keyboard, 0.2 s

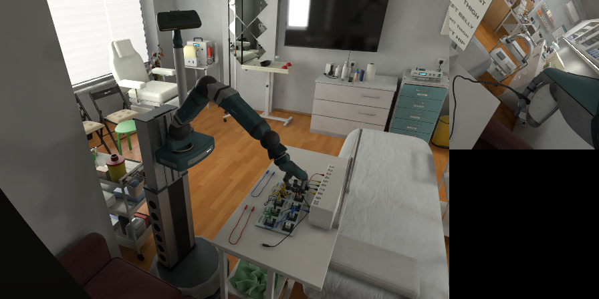R 262 717 903, -2 98 -18, 86 -7 -50, 1, tips 18 35 106, 19 57 107, 6 45 62. Base. Camera 1915, -1 49 87, 100 3 0

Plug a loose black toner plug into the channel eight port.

> d23 f31 w4 q1 x1 thumb 1 3 -2 index 1 -3 -2
